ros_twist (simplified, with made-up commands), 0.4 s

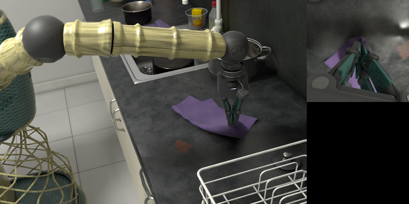R 803 -671 991, 1 1 -100, -94 34 -1, 3. Camera 383 -1527 1677, 18 82 -54, 96 -27 -10

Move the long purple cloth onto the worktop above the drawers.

twist: {linear: {x: -0.046, y: -0.014, z: 0.076}, angular: {x: 0.00, y: 0.00, z: 0.71}}
gripper: {position: 0.000}
